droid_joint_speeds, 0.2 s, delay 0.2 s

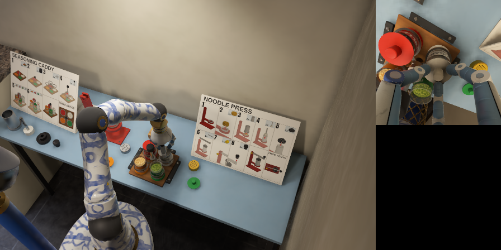R joints -17 35 -38 108 29 46 71, 492 -96 866, 0 0 -100, -30 -95 0, 31, tips 0 -23 147, 20 12 146, -20 12 146. Torso joints 497. Base. Camera -375 -389 2195, 60 12 -79, 14 -99 -5

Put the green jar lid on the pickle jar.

[0.11, -0.28, -0.19, -0.05, -0.24, 0.29, -0.11, 0.78, 0.000, 0.000, 0.000, 0.000, 0.000, 0.000, 0.000, 0.000, 0.000, 0.000, 0.000, 0.000, 0.00]
